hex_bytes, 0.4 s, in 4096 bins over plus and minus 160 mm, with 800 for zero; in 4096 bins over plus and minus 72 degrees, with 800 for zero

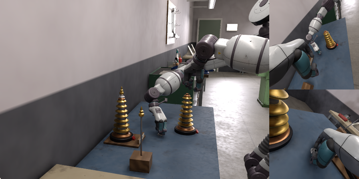R 166 594 1459, 0 100 -3, 25 -3 -97, 8, tips 24 38 134, 26 78 136, 8 54 93. L 282 259 1189, -1 100 3, 36 3 -93, 14, tips 24 -34 133, 26 -82 135, 9 -54 93. Base. Camera 603, 0 21 98, 100 -1 0

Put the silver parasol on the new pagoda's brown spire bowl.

800800800800800800FFF8018498018117A7801800800800800800800800800800E09800800800800800800800800800800800800
